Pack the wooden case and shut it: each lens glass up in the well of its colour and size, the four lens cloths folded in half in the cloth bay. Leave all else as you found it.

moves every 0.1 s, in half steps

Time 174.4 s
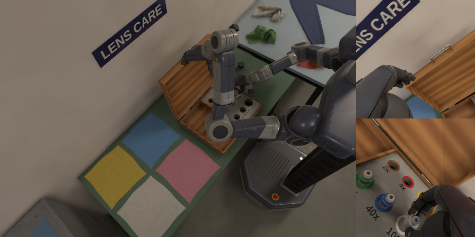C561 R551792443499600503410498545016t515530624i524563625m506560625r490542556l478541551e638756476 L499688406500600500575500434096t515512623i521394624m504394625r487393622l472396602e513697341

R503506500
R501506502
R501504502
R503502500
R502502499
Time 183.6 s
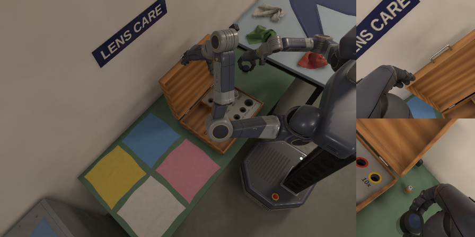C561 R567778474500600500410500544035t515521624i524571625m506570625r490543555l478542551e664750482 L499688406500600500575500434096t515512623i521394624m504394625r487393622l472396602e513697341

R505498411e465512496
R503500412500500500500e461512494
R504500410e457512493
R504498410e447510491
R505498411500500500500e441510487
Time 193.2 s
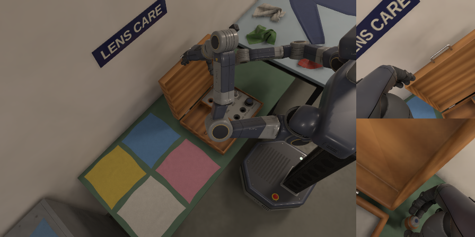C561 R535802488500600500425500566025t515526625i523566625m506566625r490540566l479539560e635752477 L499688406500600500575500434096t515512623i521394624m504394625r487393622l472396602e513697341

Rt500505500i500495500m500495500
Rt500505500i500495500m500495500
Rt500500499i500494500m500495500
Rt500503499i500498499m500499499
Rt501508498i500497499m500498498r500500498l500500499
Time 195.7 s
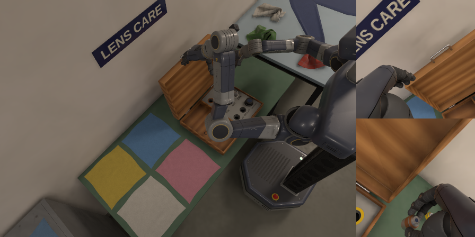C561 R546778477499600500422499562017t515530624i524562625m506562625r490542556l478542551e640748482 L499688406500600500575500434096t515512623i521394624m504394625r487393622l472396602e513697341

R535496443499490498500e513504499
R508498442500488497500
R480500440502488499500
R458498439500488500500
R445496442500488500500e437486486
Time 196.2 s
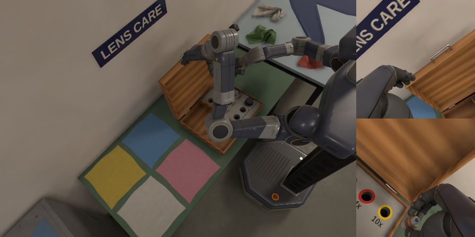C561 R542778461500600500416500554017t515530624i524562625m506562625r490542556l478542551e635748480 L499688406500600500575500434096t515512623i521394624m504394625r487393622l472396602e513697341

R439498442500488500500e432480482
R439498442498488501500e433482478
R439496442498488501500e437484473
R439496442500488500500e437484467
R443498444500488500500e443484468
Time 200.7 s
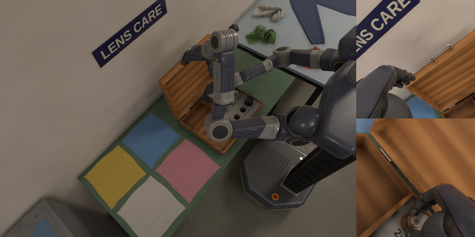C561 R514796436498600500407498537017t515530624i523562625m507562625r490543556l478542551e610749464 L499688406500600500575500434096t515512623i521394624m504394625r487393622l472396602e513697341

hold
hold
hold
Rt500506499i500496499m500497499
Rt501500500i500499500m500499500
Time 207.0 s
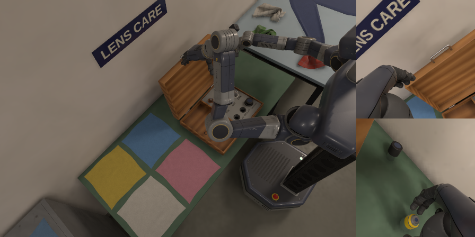C561 R542800512500600500411500545043t515518624i524576626m506576625r490540566l479539560e642750481 L499688406500600500575500434096t515512623i521394624m504394625r487393622l472396602e513697341

hold
Rt500506500i500494500m500495500
Rt500505500i500494500m500495500
Rt500504500i500494500m500495500
Rt500504500i500494500m500495500
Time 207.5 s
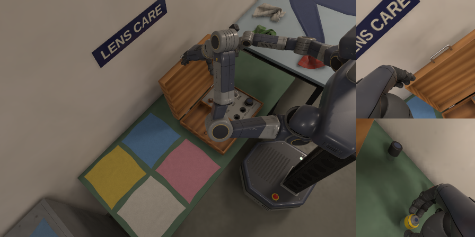C561 R542800512500600500411500545026t515526625i524566626m506568626r490540566l479539560e642750481 L499688406500600500575500434096t515512623i521394624m504394625r487393622l472396602e513697341

Rt500505500i500494500m500495500
Rt500505500i500494500m500495500
Rt500502500i500499500m500495500
Rt500499500m500494500
Rt500503499i499496499m500499499
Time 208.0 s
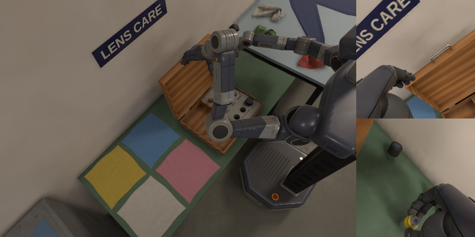C561 R542800512500600500411500545019t515528625i524563626m506561626r490540566l479539560e642750481 L499688406500600500575500434096t515512623i521394624m504394625r487393622l472396602e513697341

Rt501509498i499493499m500498499r500500499l500500499
Rt501512497i499493498m500498498r500500497l501500497
hold
Ri499493498r500500497
Rm500496499r500500497l500500498
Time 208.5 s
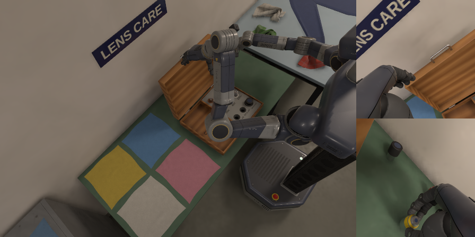C561 R542800512500600500411500545017t515530624i525562626m506561625r490540563l479539557e642750481 L499688406500600500575500434096t515512623i521394624m504394625r487393622l472396602e513697341

Rl500500498
Ri498492498r500500497l500500498
Rm500496498r500500497l501501498
R502496499t501511497l501501498e498492504
R502488499r499501498l500501498
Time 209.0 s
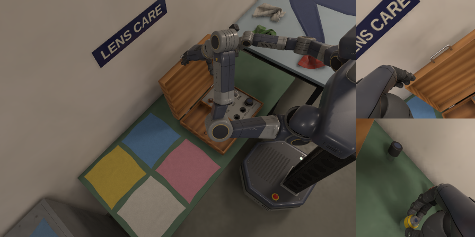C561 R542800512500600500411500545017t515530624i524562626m506561625r491540559l479540554e642749482 L499688406500600500575500434096t515512623i521394624m504394625r487393622l472396602e513697341

R502478499r499501498l500500498
R502468499l500501498
R502456499r500501499l500501499
R503444497t502512497i498491497l500501499
R503438495t502513497m500495498r500502499
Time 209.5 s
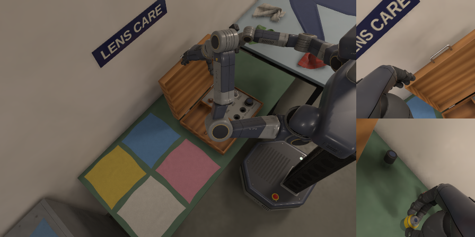C561 R542791512500600500411500545016t515530624i524562626m506561625r490542557l478541551e643746484 L499688406500600500575500434096t515512623i521394624m504394625r487393622l472396602e513697341

R505436488e502474514
R512442474500498500500e509478513
R517456456e517492507
R523474438500496500500e520504501
R527490424
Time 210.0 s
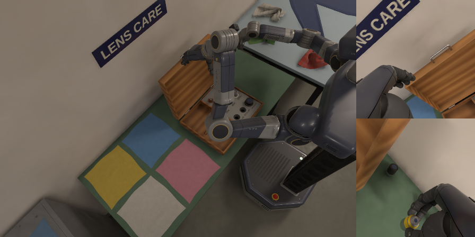C561 R545778502500600501410500543016t515530625i524562626m506561625r490543556l478542551e646743486 L499688406500600500575500434096t515512623i521394624m504394625r487393622l472396602e513697341

R530498418498496501500
R530498416498496501500
R521500418499496498500
R506500421499496498500e490506495
R485498425499496498500e470498496
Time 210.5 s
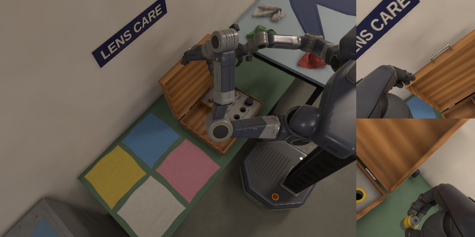C561 R551778483499600500409499541016t515530625i524562626m506561625r490543556l478542551e650748484 L500688406500600500575500434096t515512623i521394624m504394625r487393622l472396602e513697341

R465498429500496500500e451496495
R454498434500496500500e438494493
R450498440500496500500e436490490
R454500447
R462504456500498500500
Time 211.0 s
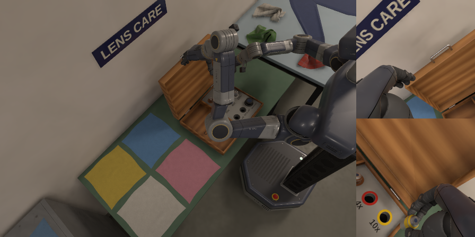C561 R540778465500600500407500537016t515530625i524562626m506561625r490543556l478542551e635746481 L499688406500600500575500434096t515512623i521394624m504394625r487393622l472396602e513697341

R474512467
R484522479
R492532488
R499534496
R502532499
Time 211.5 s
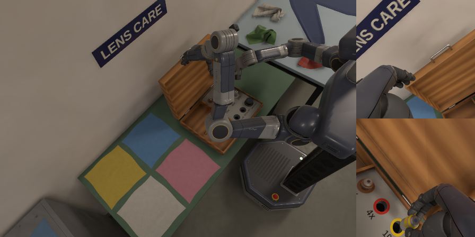C561 R534785458500600500407500537016t515530625i524562626m506561625r490543556l478542551e631749478 L499688406500600500575500434096t515512623i521394624m504394625r487393622l472396602e513697341

R503524500e506506498
R503518500
R503512500
R503506500
hold
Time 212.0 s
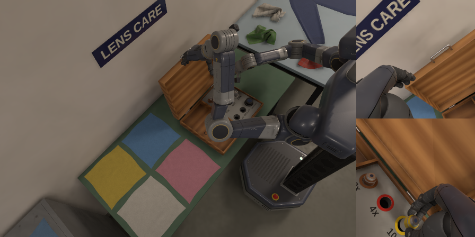C561 R534790458500600500407500537016t515530625i524562626m506561625r490543556l478542551e632751477 L499688406500600500575500434096t515512623i521394624m504394625r487393622l472396602e513697341

hold
R502498499
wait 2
R503500500497500500500
R501502502496500498500
R500502503496500498500
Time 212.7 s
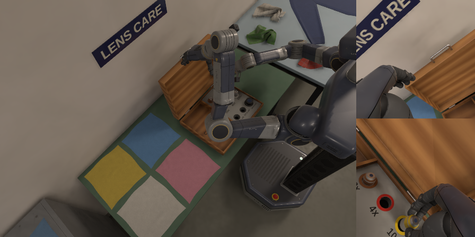C561 R534791459501600498407501537016t515530625i524562626m506561625r490543556l478542551e632751477 L499688406500600500575500434096t515512623i521394624m504394625r487393622l472396602e513697341

R500502500496498498500
R500506500
R502508499
R504508499i499491497m500496498
R503506500
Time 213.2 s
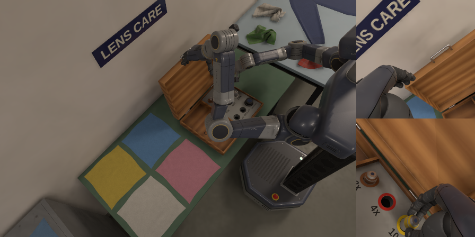C561 R534793459501600497407503536016t515530625i524562626m506561625r490543556l478542551e632751477 L499688406500600500575500434096t515512623i521394624m504394625r487393622l472396602e513697341

R503506500
R502508499
R502506499
R502504499
R503504500
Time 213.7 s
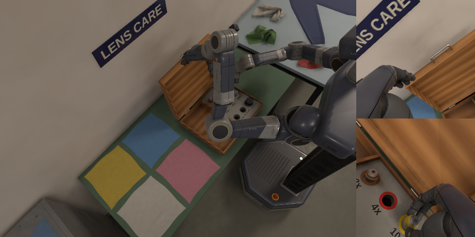C561 R534795458501600497407503536016t515530625i525562626m506561625r490543556l478542551e632752476 L499688406500600500575500434096t515512623i521394624m504394625r487393622l472396602e513697341

R503504500
hold
hold
hold
Rt501507499i499496499m500498500
Rt500499500i500499500m500499500
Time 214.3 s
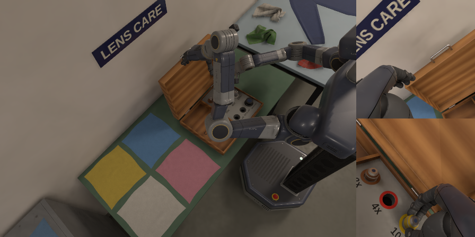C561 R534795459501600497407503536017t514529625i525562626m506561625r490543556l478542551e632753476 L499688406500600500575500434096t515512623i521394624m504394625r487393622l472396602e513697341

Rt500499500i500502500m500501500
R502500499t500498500i500503500m500503500
Rt500497500i500504500m500504500
Rt500493500i500508500m500508500r500499502l500499501
R503498500t501492499i499509499m500509500r500497503l501497503
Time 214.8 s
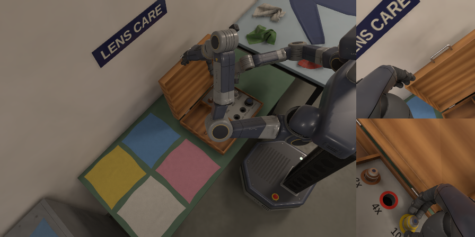C561 R533796458501600497407503536030t514523625i525569626m506568625r490542557l478541552e632753476 L499688406500600500575500434096t515512623i521394624m504394625r487393622l472396602e513697341

Rt501495499r500498506l501498505
Rr500499504
Ri499500500l500500502
Rt500501500r500500502l500500502
hold
Rr500500502
Rr500500502l500500502
Rr500500502
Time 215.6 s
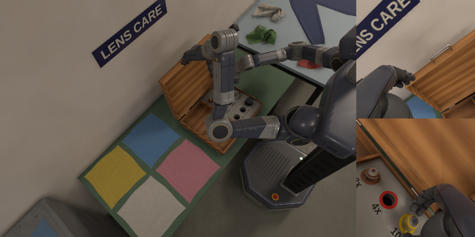C561 R534795459501600497407503536037t515521624i523573625m506573625r490540564l478539558e632753476 L499688406500600500575500434096t515512623i521394624m504394625r487393622l472396602e513697341

R503496500t500494500i500506500m500506500r500500502
R502490499l501500501
R502480499
R503472497
R504462499e494480511
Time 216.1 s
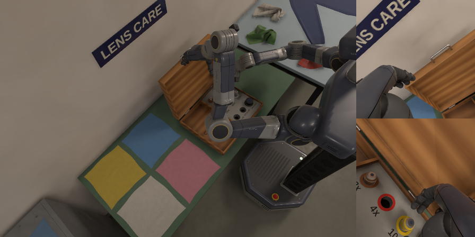C561 R534791458501600497407503536048t515515624i523579625m507579625r490540566l479539559e632751477 L499688406500600500575500434096t515512623i521394624m504394625r487393622l472396602e513697341

R503452500e491476514
R508448506e496478514
R516450510500496500500e507482515
R531460521501492502500e526486517
R544474533501486502500
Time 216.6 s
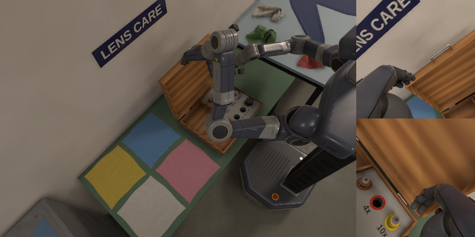C561 R538779462501600498405501532049t515515624i523579625m507579625r490540566l479539559e634746481 L499688406500600500575500434096t515512623i521394624m504394625r487393622l472396602e513697341

R555488542504482502500
R556496547504480502500
R550500552504480502500
R542500554504478502500e555494511
R533502553504474499500
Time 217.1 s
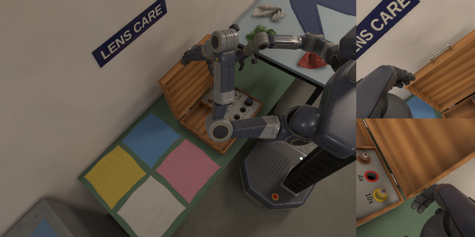C561 R550778474499600501401499515049t515515624i523579625m506579625r490540566l479539559e651747484 L499688406500600500575500434096t515512623i521394624m504394625r487393622l472396602e513697341

R524502556504472499500
R519500555506474500500
R520500554506474500500
R518500548506476500500
R515500542506478500500
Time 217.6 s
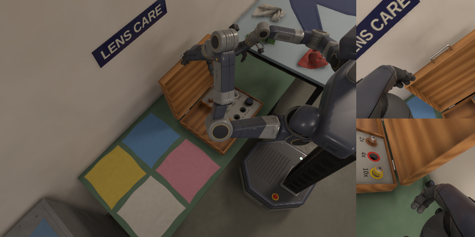C561 R556779490499600506401499488049t515515624i523579625m506579625r490540566l479539559e657745486 L499688406500600500575500434096t515512623i521394624m504394625r487393622l472396602e513697341

R513500536504482502500
R511500528503486500500
R509500519502490499500
R506500513502492499500
R504500507
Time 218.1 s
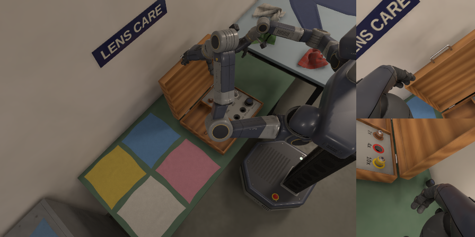C561 R558779497498600508403500477049t515515624i523579625m506579625r490540566l479539559e658744486 L499688406500600500575500434096t515512623i521394624m504394625r487393622l472396602e513697341

hold
R502498499
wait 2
B503500500
B512500500
B525500500
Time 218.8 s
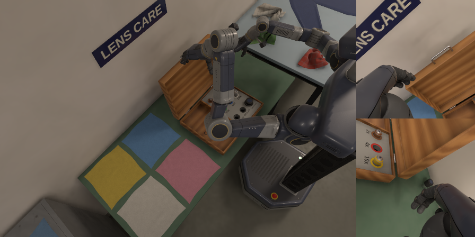C561 R556778499498600509403500477049t515515624i523579625m506579625r490540566l479539559e656744488 L498687408500600500575500434096t515512623i521394624m504394625r487393622l472396602e512697342

B536500500
B541500500
R497502503500500500500 B542500499
B537500499
B528500500
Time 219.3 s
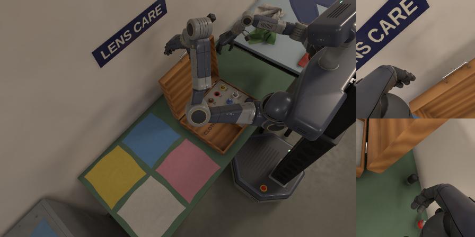C561 R539780514498600508403500478049t515515624i523579625m506579625r490540566l479539559e641744501 L480689424501600500575499434096t515512623i521394624m504394625r487393622l472396602e496697356

B515500500
hold
hold
hold
R498502501
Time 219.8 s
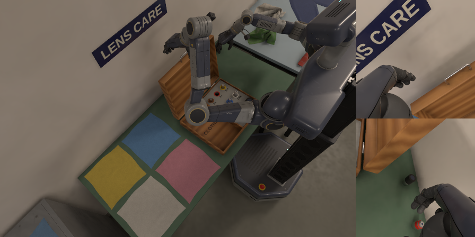C561 R539778514498600509403500478049t515515624i523579625m506579625r490540566l479539559e639744504 L481687423500600500575500434096t515512623i521394624m504394625r487393622l472396602e493697359

hold
hold
hold
hold
hold
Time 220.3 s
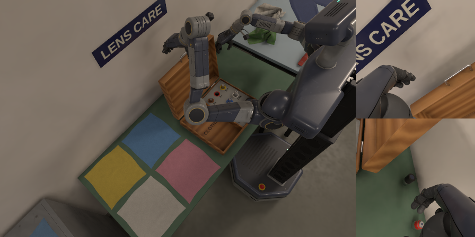C561 R539779515498600508403500478049t515515624i523579625m506579625r490540566l479539559e638744504 L480688424500600500575500434096t515512623i521394624m504394625r487393622l472396602e493697359

hold
R497500500500498500500
R493500501501494502500
R489500502501488502500
R484500503503484500500
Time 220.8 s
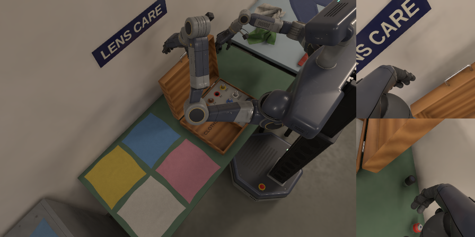C561 R536779516497600509404499471049t515515624i523579625m506579625r490540566l479539559e637744504 L480688424500600500575500434096t515512623i521394624m504394625r487393622l472396602e493697359

R478502506504480502500
R472502508504476502500
R470502508504474502500
R470504508505472503500
R468504509505472503500
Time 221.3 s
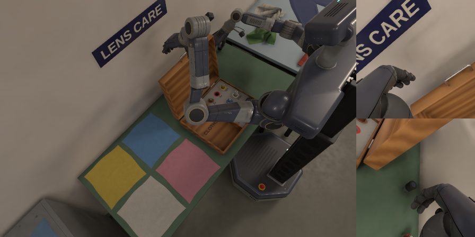C561 R528781518493599512414500449049t515515624i523579625m506579625r490540566l479539559e626741504 L479688424500600500575500434096t515512623i521394624m504394625r487393622l472396602e493697359

R468502506504472502500
R467504502503474503500
R466504495503478503500
R464504486504484502500
R462506477503488500500
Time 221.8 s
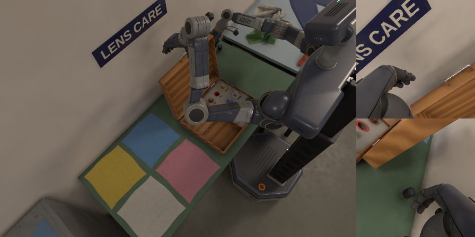C561 R518782517489599512426500433049t515515624i523579625m506579625r490540566l479539559e613737502 L479688424500600500575500434096t515512623i521394624m504394625r487393622l472396602e493697359

R461508470e457488487
R459508464501498502500e461492486
R457508460e464496483
R459510456
R460510458
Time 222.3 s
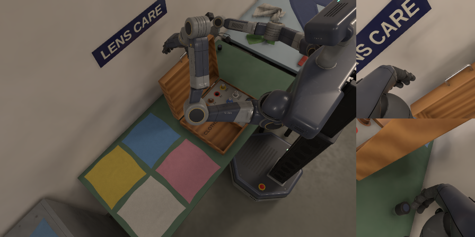C561 R506785507488599513427500431049t515515624i523579625m506579625r490540566l479539559e603736498 L479688424500600500575500434096t515512623i521394624m504394625r487393622l472396602e493697359

R464512462
R472518471
R482524479
R491528487
R498530494
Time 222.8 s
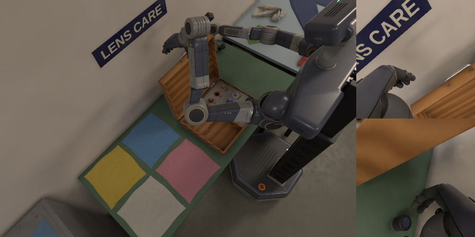C561 R499791501488599513427500431049t515515624i523579625m506579625r490540566l479539559e596737494 L479688424500600500575500434096t515512623i521394624m504394625r487393622l472396602e493697359

R502530499
R504526499
R503522500
R502516499
R503510497
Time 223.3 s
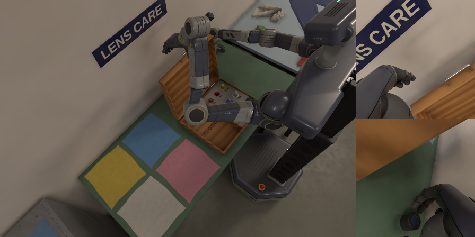C561 R499798501488598513427500431049t515515624i523579625m506579625r490540566l479539559e595740491 L479688424500600500575500434096t515512623i521394624m504394625r487393622l472396602e493697359

R503506497
hold
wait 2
Rt500505500i500495500m500495500
hold
Rt500505500i500495500m500495500
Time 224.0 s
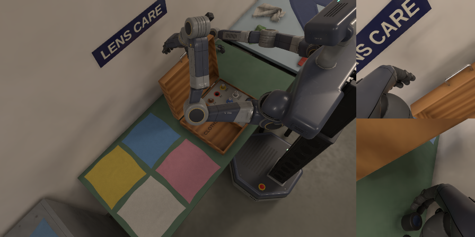C561 R499799501488598513427500431042t515518624i523575625m506575625r490540566l479539559e595740491 L479688424500600500575500434096t515512623i521394624m504394625r487393622l472396602e493697359

Rt500504500i500495500m500495500
Rt500504500i500495500m500495500
Rt500504500i500495500m500495500
Rt500504500i500495500m500495500
Rt500504500i500495500m500495500
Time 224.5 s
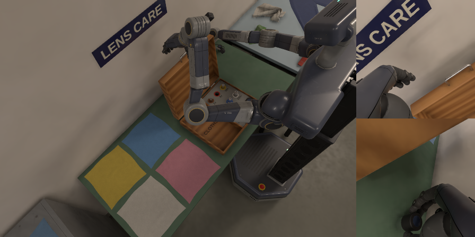C561 R499799501488598513427500431029t515524624i523568626m506568626r490540566l479539559e595740491 L479688424500600500575500434096t515512623i521394624m504394625r487393622l472396602e493697359

Rt500504500i500495500m500495500
Rt500501500i500499500m500499500
Rt500505499i500498499m500498499l500500499
Rt500510498i500496499m500496498r500500497l500500498
R503500500t501512497i499494498m500495497l500500497
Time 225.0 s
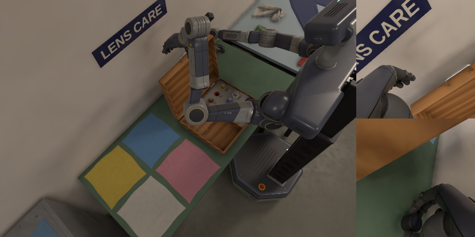C561 R499799501488598513427500431025t515526624i524566626m507565625r490540564l479539558e595740491 L479688424500600500575500434096t515512623i521394624m504394625r487393622l472396602e493697359

Rr500500497
Rt501512497i499493498m499493498r500500497l501501497
Rr500500497
R504498499r500500497l501501498
Rm500494498r500500497l500500498
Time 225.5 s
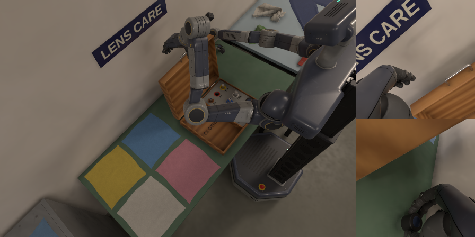C561 R499799501488598513427500431024t515526624i524566625m506564625r490540560l479540554e595740491 L479688424500600500575500434096t515512623i521394624m504394625r487393622l472396602e493697359

hold
Rr500501497l500500498
hold
R504492499
R503484500r499501499l500501499
R502472499
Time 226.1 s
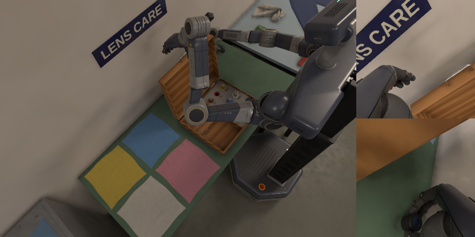C561 R499797501488598513427500431024t515526624i524565625m506564625r490541557l479540552e595740491 L479688424500600500575500434096t515512623i521394624m504394625r487393622l472396602e493697359

R504462499
R512456505e510480518
R523458514
R541464528
R557470541
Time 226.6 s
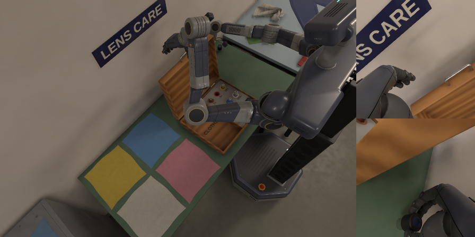C561 R504787505488598513427500431024t515526624i524565625m506564625r490542556l478541551e600737497 L479688424500600500575500434096t515512623i521394624m504394625r487393622l472396602e493697359

R568474547
R572478543
R570480526499504498500
R569480503499508498500e570510519
R570484479500512500500e578516514
